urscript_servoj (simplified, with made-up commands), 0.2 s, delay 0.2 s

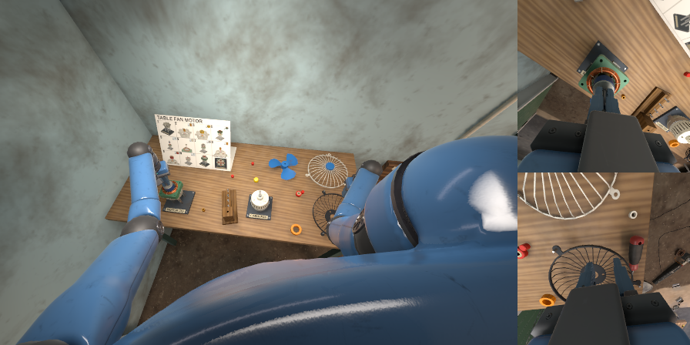R joints 57 15 75 0 -90 -32, 325 -589 908, 0 0 -100, -42 -91 0, 36. L joints 1 37 56 0 -93 0, 649 230 998, 0 0 -100, 3 -100 0, 8. Torso joints 845. Base. Camera 96 -24 1757, 50 -19 -84, -35 -94 0
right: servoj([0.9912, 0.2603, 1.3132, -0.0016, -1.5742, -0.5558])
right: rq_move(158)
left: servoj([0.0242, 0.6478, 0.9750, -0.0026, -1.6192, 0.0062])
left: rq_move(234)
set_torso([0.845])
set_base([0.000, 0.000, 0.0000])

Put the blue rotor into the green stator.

right: servoj([0.9925, 0.2598, 1.3138, -0.0010, -1.5741, -0.5571])
left: servoj([0.0251, 0.6596, 0.8651, -0.0027, -1.5214, -0.0031])
left: rq_move(254)
set_base([0.000, 0.000, -0.0002])
